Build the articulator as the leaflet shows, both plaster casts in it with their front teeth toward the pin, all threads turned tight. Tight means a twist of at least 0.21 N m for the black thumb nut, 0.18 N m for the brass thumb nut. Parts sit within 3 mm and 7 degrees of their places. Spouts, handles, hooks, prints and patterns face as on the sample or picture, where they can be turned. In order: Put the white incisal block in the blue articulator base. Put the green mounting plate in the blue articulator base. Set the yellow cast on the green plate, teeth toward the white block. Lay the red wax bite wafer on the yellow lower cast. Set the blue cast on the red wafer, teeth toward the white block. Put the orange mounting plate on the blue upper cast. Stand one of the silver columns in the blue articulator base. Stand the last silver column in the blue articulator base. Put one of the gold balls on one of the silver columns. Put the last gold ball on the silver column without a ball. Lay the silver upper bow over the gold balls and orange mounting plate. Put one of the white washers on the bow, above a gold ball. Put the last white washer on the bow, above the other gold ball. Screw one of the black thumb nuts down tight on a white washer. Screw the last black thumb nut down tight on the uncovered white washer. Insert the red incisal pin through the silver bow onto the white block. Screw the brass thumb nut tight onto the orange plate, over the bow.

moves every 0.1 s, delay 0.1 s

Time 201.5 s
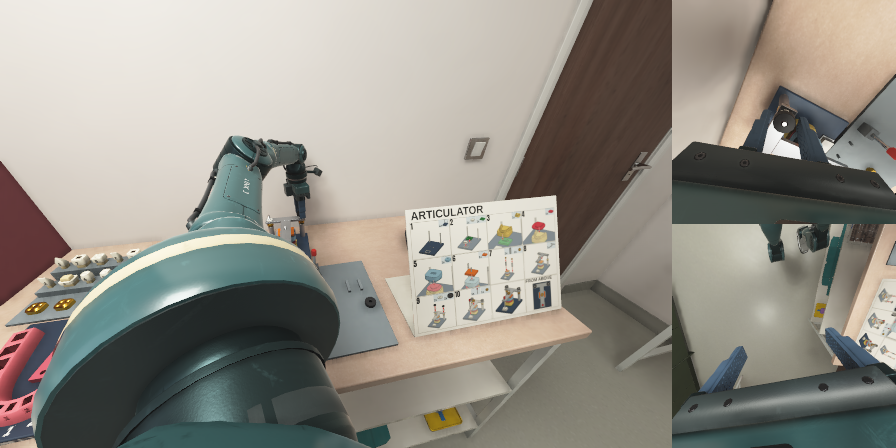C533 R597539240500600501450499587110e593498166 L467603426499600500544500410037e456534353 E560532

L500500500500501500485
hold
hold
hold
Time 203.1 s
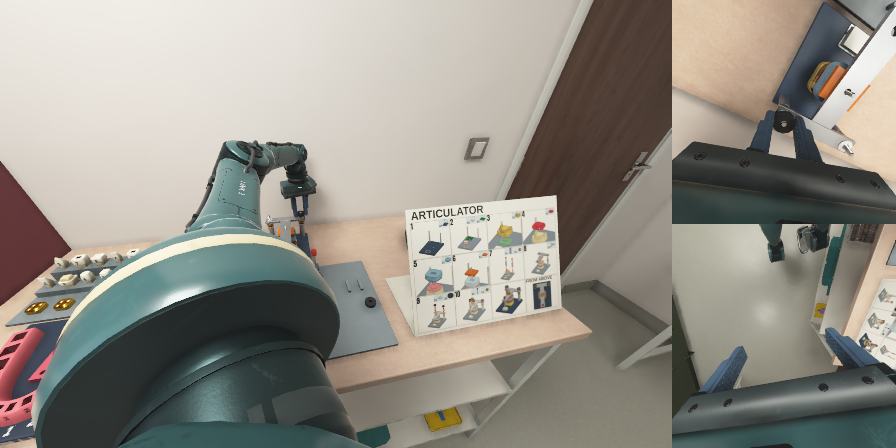C533 R597539240500600501450499587110e593498166 L467604426499600500410499456027e455536353 E560532

L500499500500555499500
L500499500500554499500
L500499500500555500500
L500499500500554500500
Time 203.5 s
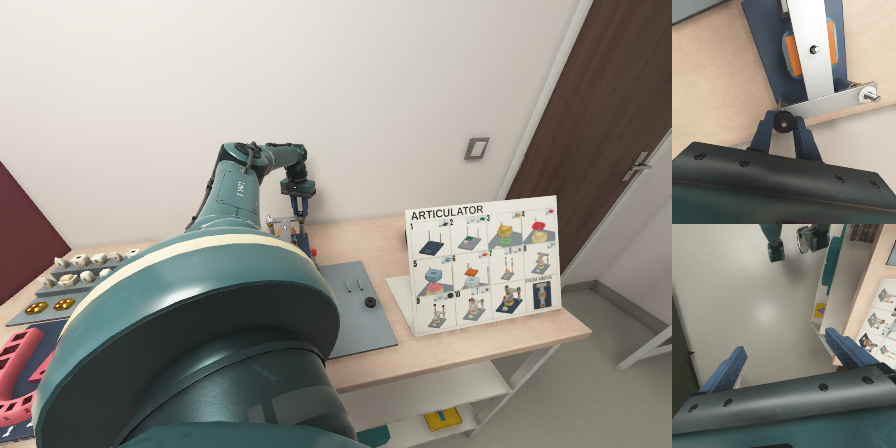C533 R597539240500600501450499587110e593498166 L467604426499600500409499542027e454537353 E560532

L500499500500555500500
L500499500500555500500
L500499500500554500500
L500499500500555500500
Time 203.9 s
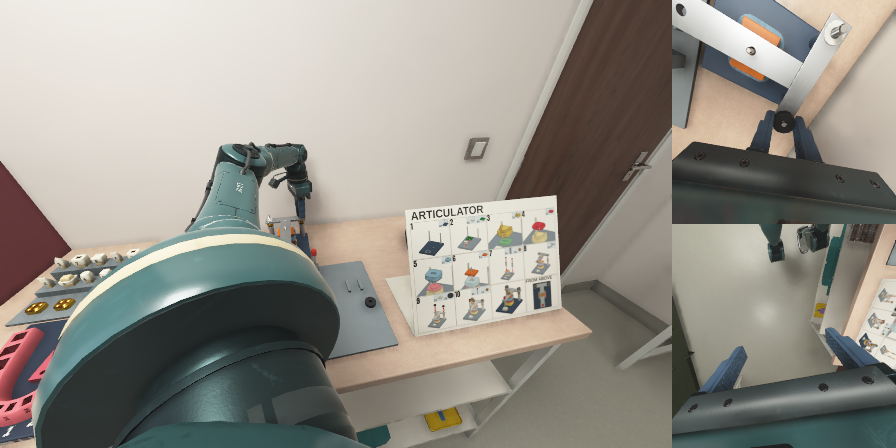C533 R597539240500600501450499587110e593498166 L467604426499600500465500594027e453537353 E560532

L500499500500551500500
L500499500499533500500
hold
L500499500500502500500
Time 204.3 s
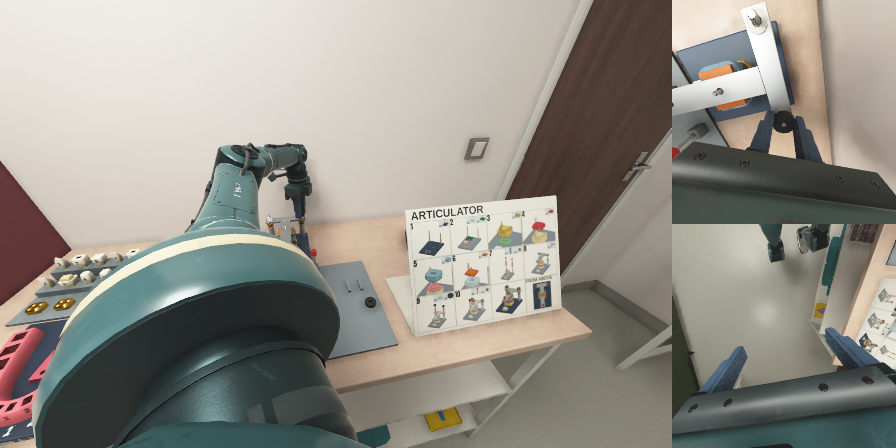C533 R597539240500600501450499587110e593498166 L467604426499600500531501595027e454537353 E560532

hold
hold
L500499500500500500510
hold
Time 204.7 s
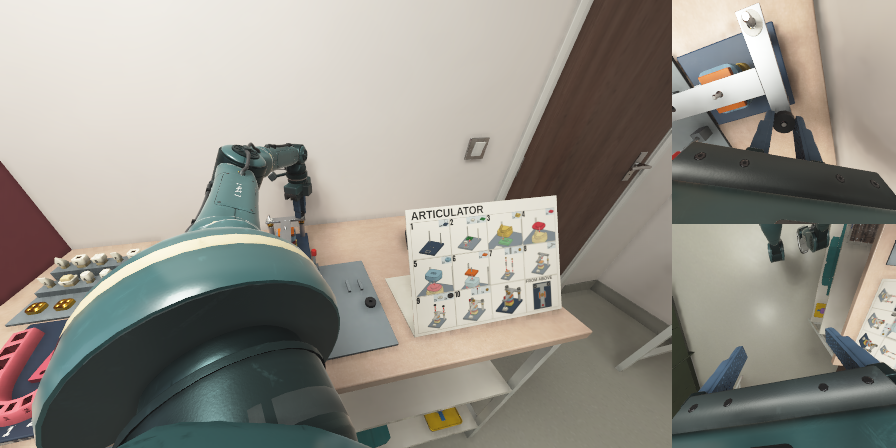C533 R597539240500600501450499587110e593498166 L467604426499600500532501595027e453537353 E560532

hold
hold
L499501500500496500500
L500501500500478500500
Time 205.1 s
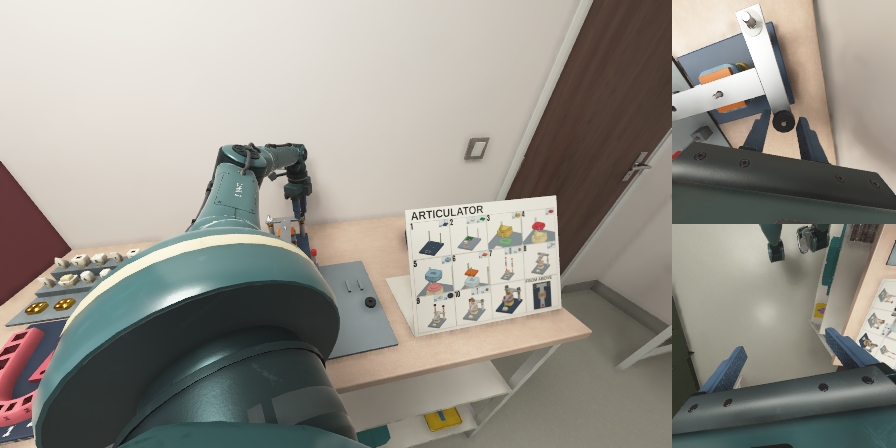C533 R597539240500600501450499587110e593498166 L467603426499600500533501595037e454537353 E560532

L500500500500458500500
L500500500500448500500
L500500500500446500500
L500500500500446500500
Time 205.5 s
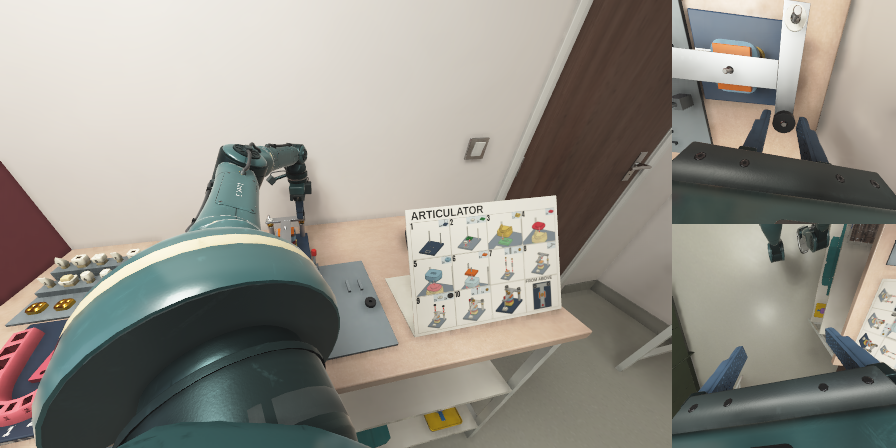C533 R597539240500600501450499587110e593498166 L467604426499600500484500599037e454537353 E560532

L500500500500446500500
L500500500500445500500
L500500500500445500500
L500500500500445500500
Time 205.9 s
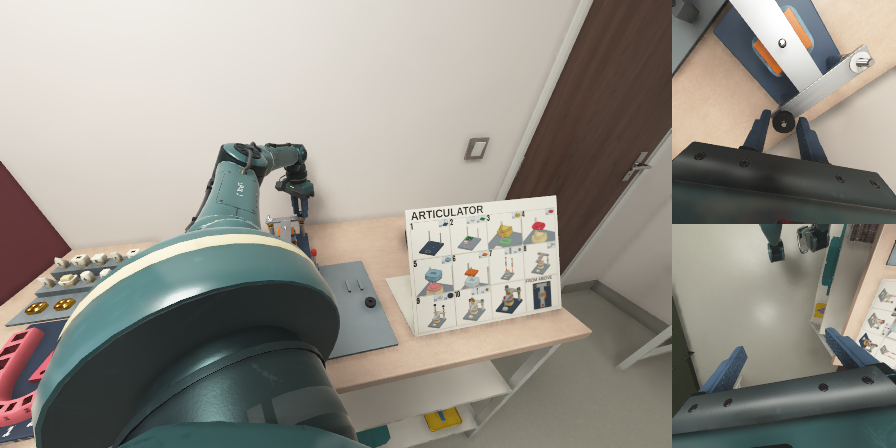C533 R597539240500600501450499587110e593498166 L467604426499600500419500559037e454537353 E560532

L500499500500446500500
L500499500500446500500
L500500500500446500500
L500501500500446500500
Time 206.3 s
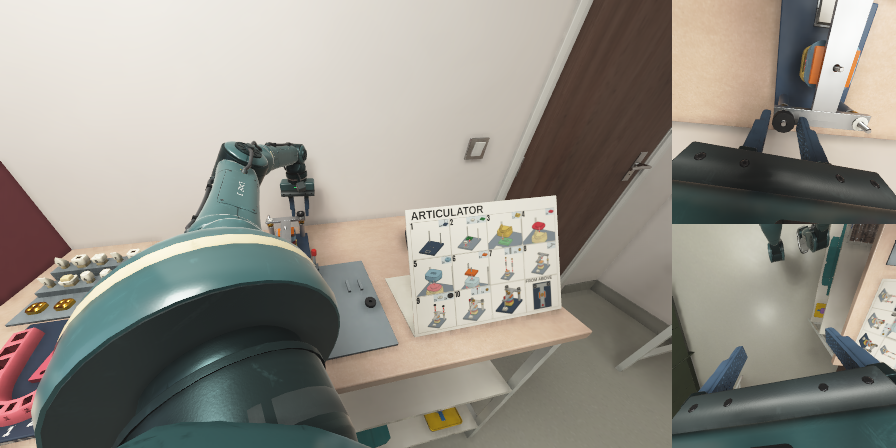C533 R597539240500600501450499587110e593498166 L467603426499600500401499484037e454536353 E560532

L500500500500445500500
L501500500500445500500
L500500500500446500500
L499500500500446500500
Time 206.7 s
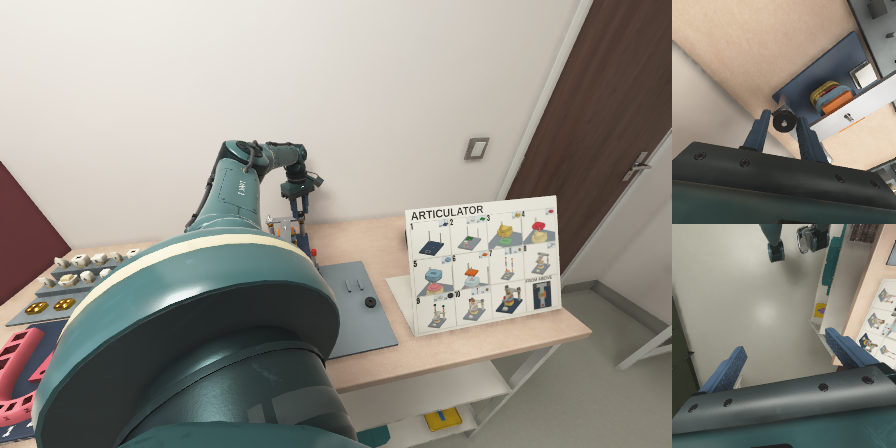C533 R597539240500600501450499587110e593498166 L467603426499600500442500418037e455536353 E560532

L500500500500446500500
L501500500500445500500
L500500500500449500500
L500500500500468500500
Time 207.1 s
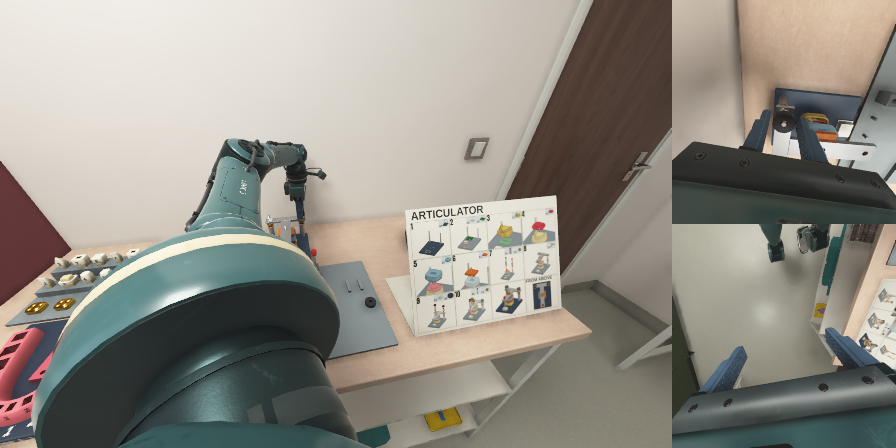C533 R597539240500600501450499587110e593498166 L467604426499600500507500400037e455535353 E560532

L500500500500487500500
hold
hold
L500500500500500500485
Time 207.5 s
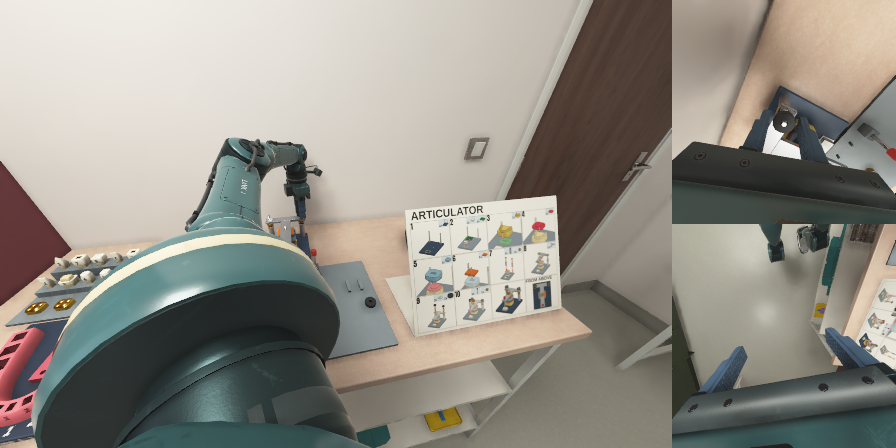C533 R597539240500600501450499587110e593498166 L467603426499600500544500410037e455535353 E560532

hold
hold
hold
L500500500500504500500
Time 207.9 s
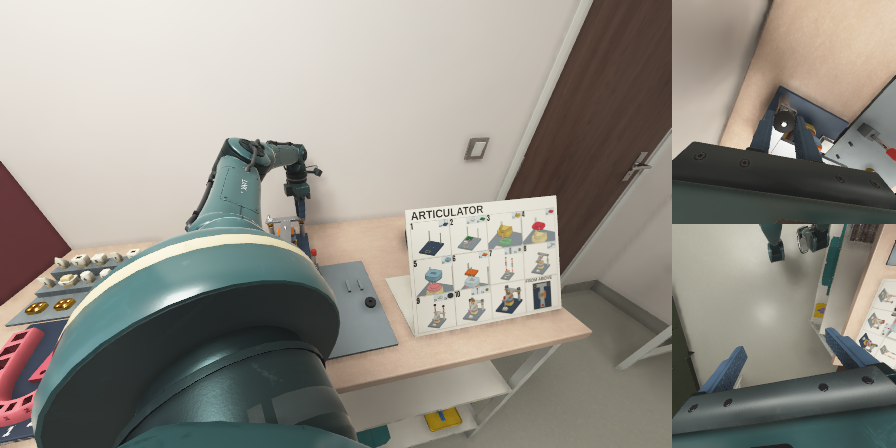C533 R597539240500600501450499587110e593498166 L467604426499600500544500410027e455535353 E560532

L500500500500519500494
L500500500500535500500
L500500500500543500500
L500500500500543500500
